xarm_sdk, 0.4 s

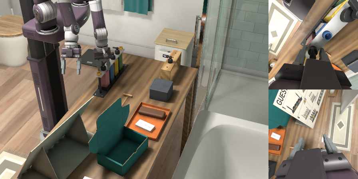R 314 -390 1094, 18 -52 -83, -95 -32 0, 69. L 362 -126 971, 1 0 -100, 87 49 1, 46. Base. Camera 1206 -1688 2145, -31 74 -60, 92 38 0
right.set_servo_cartesian([313.7, -390.4, 1094.0, -179.8, -33.4, -71.5])
right.set_gripper_position(620)
left.set_servo_cartesian([362.4, -125.9, 970.6, 179.4, 0.5, 119.4])
left.set_gripper_position(420)
base.move(0.0, 0.0, 0.0)

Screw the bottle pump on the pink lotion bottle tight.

right.set_servo_cartesian([313.8, -390.5, 1093.9, -179.8, -33.5, -71.5])
left.set_servo_cartesian([360.0, -125.4, 970.5, 179.4, 0.6, 119.4])
left.set_gripper_position(149)
base.move(0.1, 0.1, 0.0)
